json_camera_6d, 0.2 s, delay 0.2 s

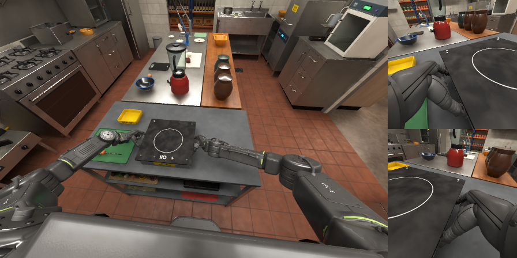R -2 92 756, -56 48 68, 8 -78 62, 61, tips 11 -11 103, 10 88 104, 5 37 62, -8 34 55, -18 33 50. L -300 68 774, 56 56 61, -12 78 -62, 60, tips 12 10 103, 10 -88 104, 5 -37 62, -8 -34 56, -18 -33 50. Base. Head 6 51. Camera 723, 0 -62 -79
{"right": {"position": [-0.002, 0.092, 0.756], "rotation": [-0.823, -0.403, -0.400, 0.083, -0.782, 0.618], "gripper": 0.061, "thumb": [0.011, -0.011, 0.103], "index": [0.010, 0.088, 0.104], "middle": [0.005, 0.037, 0.062], "ring": [-0.008, 0.034, 0.055], "little": [-0.018, 0.033, 0.050]}, "left": {"position": [-0.300, 0.068, 0.774], "rotation": [0.820, -0.274, -0.504, -0.118, 0.779, -0.615], "gripper": 0.060, "thumb": [0.012, 0.010, 0.103], "index": [0.010, -0.088, 0.104], "middle": [0.005, -0.037, 0.062], "ring": [-0.008, -0.034, 0.056], "little": [-0.018, -0.033, 0.050]}, "base": [0.000, 0.000, 0.000], "head": [0.100, 0.899]}

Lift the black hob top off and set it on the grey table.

{"right": {"position": [-0.008, 0.086, 0.747], "rotation": [-0.824, -0.388, -0.413, 0.065, -0.789, 0.611], "gripper": 0.060, "thumb": [0.017, -0.010, 0.104], "index": [0.020, 0.090, 0.105], "middle": [0.005, 0.037, 0.062], "ring": [-0.008, 0.034, 0.055], "little": [-0.018, 0.033, 0.050]}, "left": {"position": [-0.295, 0.064, 0.767], "rotation": [0.817, -0.260, -0.514, -0.135, 0.782, -0.609], "gripper": 0.058, "thumb": [0.017, 0.010, 0.103], "index": [0.019, -0.087, 0.105], "middle": [0.005, -0.037, 0.063], "ring": [-0.008, -0.034, 0.057], "little": [-0.017, -0.032, 0.050]}, "base": [0.000, 0.000, 0.000], "head": [0.100, 0.899]}
